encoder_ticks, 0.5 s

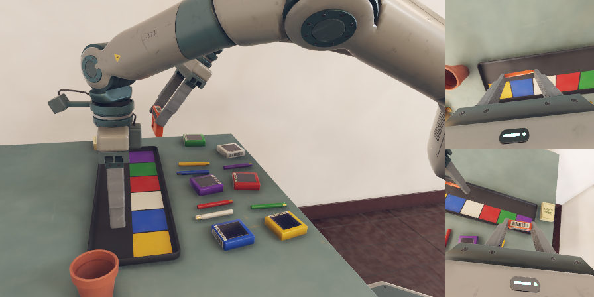R joints 101 -8 -96 59 -95 59 -155, 763 246 127, 44 36 -82, 71 -70 8, 59. L joints -55 138 25 71 129 -65 44, 675 519 39, 0 1 -100, 62 -79 -1, 79. Torso joints 545. Camera 286 978 412, 35 -85 -39, -91 -40 6
3199,1954,959,2721,967,2720,290,59,1421,3614,2333,2860,3521,1304,2544,79,545

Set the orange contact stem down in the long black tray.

3199,1954,959,2721,966,2720,290,49,1410,3608,2329,2887,3511,1332,2561,75,545
